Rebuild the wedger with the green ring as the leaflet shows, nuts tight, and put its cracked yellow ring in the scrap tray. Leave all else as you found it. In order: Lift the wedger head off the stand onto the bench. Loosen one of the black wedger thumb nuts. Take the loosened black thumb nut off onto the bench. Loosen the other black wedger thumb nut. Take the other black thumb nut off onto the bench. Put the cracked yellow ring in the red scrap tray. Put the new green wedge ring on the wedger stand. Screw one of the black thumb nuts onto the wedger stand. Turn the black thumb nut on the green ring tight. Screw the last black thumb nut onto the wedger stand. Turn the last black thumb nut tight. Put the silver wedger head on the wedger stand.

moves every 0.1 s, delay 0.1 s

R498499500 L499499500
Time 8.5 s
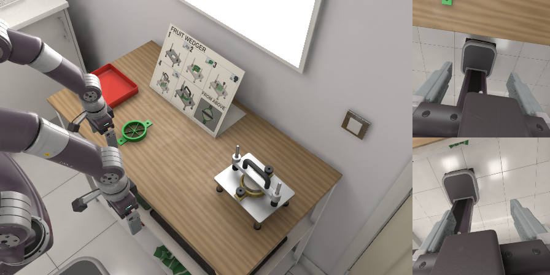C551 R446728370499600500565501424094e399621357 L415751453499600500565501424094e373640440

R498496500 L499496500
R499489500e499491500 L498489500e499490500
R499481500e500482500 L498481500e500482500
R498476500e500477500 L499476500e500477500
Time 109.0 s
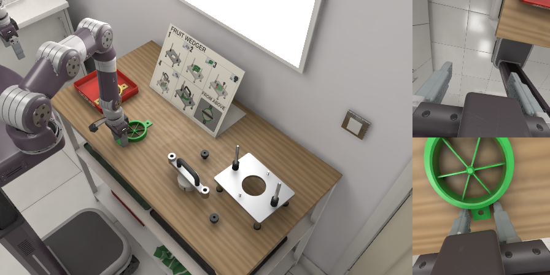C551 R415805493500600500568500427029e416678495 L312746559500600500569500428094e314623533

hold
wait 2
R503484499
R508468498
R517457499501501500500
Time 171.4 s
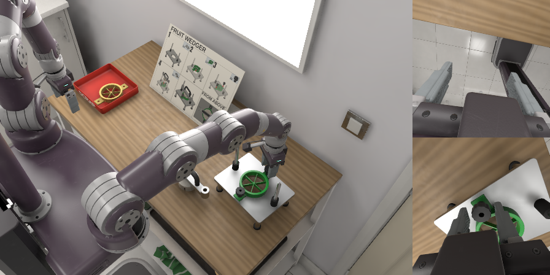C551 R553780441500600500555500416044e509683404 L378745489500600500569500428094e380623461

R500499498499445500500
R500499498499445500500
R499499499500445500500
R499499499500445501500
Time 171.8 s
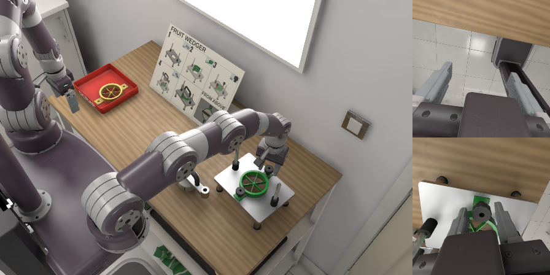C551 R553780441500600500596500471044e509683404 L378745489500600500569500428094e380623461

R499499499500446501500
R500499499500445500500
R500499499500445500500
R499499498500445500500
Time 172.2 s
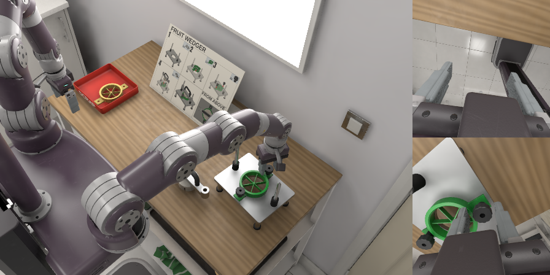C551 R553780441500600500588500548044e509683404 L378745489500600500569500428094e380623461

R499499498500445500500
R500499499500445500500
R500499499500448500500
R499499499500467500500
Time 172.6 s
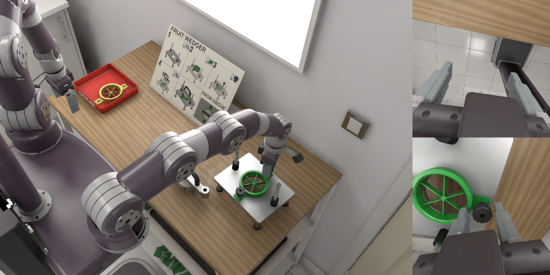C551 R553780441499600500528500596044e510684404 L378745489500600500569500428094e380623461

R499499499500487500500
hold
R500499499500501500460
R500499499500501500460
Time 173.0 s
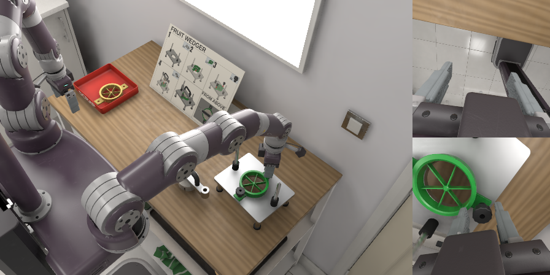C551 R553780441499600500517500599039e509684404 L378745489500600500569500428094e380623461

R499499499500500500461
R499499498
hold
hold
R499499498500522500500
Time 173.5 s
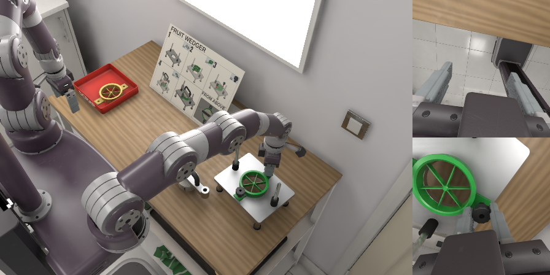C551 R553780441499600500517500599031e509684404 L378745489500600500570500428094e380623461

R499499498500545499500
R499499498500555499500
R499499498500555499500
R499499498501556499500
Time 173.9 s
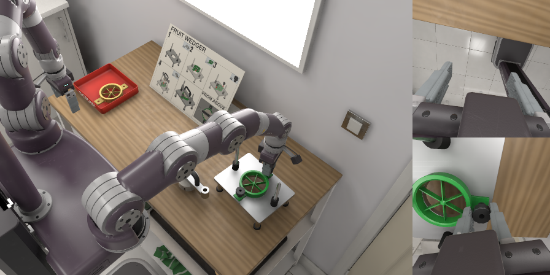C551 R553780441500600499570501571031e509684404 L379746489500600500569500428094e380623461

R499499497501555499500
R499499497501555499500
R499499497500555500500
R498499497500556500500
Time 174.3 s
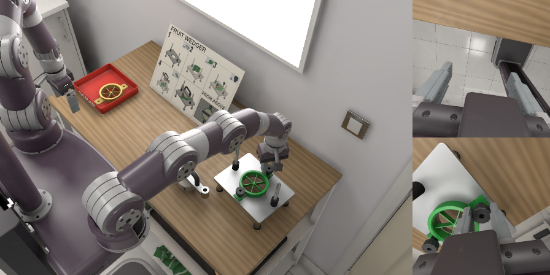C551 R554780442500600500600500500031e509683404 L379746489500600500570500428094e380623461

R498499497500556499500
R498499497500556499500
R498499497500555499500
R497499497500556500500
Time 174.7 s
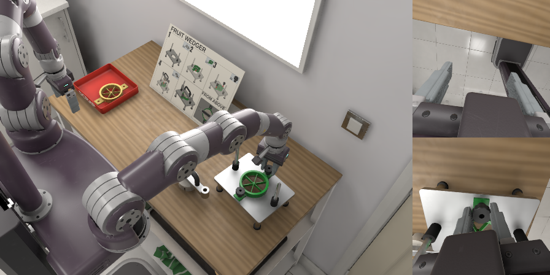C551 R554780441500600500562500421031e509683404 L379745489500600500569500428094e380623461

R497499497500556500500
R497499497500555500500
R497499498500555500500
R497499498500556500500
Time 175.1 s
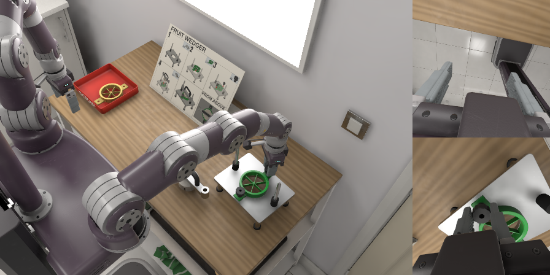C551 R554780441500600500497500400031e509684404 L379745489500600500569500428094e380623461

R497499498500556500500
R497499498500555500500
R497499498500555499500
R497499499500555499500
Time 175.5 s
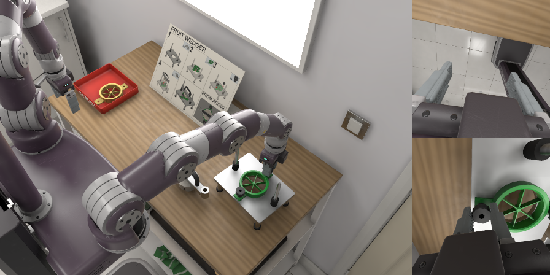C551 R554780441500600499420499440031e509684404 L379745489500600500569500428094e380623461

R497499499500556499500
R498499499501556499500
R498499499501555499500
R498499499500555499500
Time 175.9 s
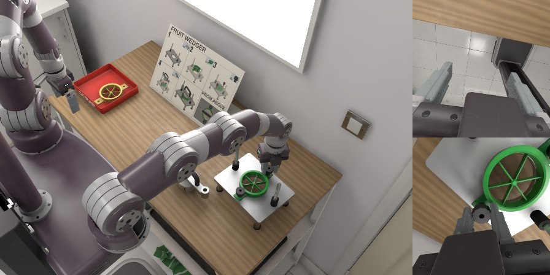C551 R554780441499600499401499516031e509684404 L379745489500600500570500428094e380623461

R498499499500551499514
R498499499500533499500
R499499499500514499500
hold
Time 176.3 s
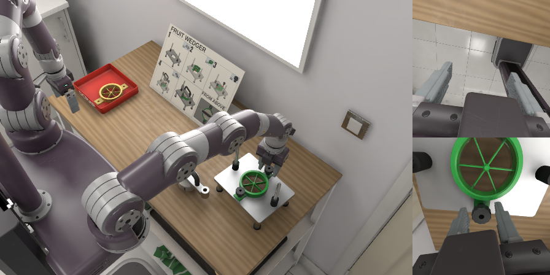C551 R553780441499600499420500561045e509684404 L378745489500600500570500428094e380623461

hold
R500499499
hold
hold
